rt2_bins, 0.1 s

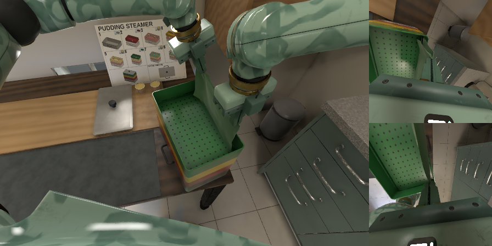R 386 -59 1081, 5 -9 -100, 57 -82 10, 2. L 548 55 1096, 20 -30 -93, 54 -76 36, 2. Base. Head 12 55. Camera 120 15 1414, 56 12 -82, 21 -98 0

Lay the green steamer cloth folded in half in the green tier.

0 128 128 126 128 128 128 246 127 129 126 128 128 128 248 128 128 128 128 128
